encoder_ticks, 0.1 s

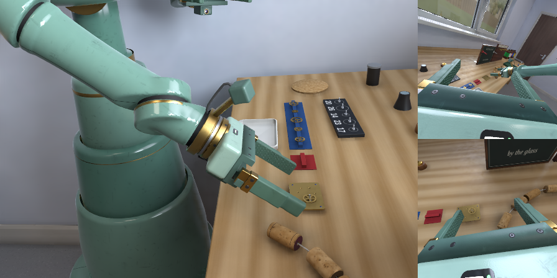R joints -21 14 6 72 53 5 136, 302 -423 71, 78 -23 -58, -18 -97 14, 110. L joints -22 2 -10 94 120 -67 93, 276 7 264, 41 -91 1, -90 -40 15, 110. Torso joints 511. Camera 178 -866 401, 3 88 -48, 99 -9 -10
1805,2205,2120,2862,2656,2104,3593,110,1801,2072,1931,3115,3415,1283,3107,110,511

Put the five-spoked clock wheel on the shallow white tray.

1831,2184,2115,2862,2701,2017,3618,110,1802,2071,1931,3114,3415,1283,3107,110,511
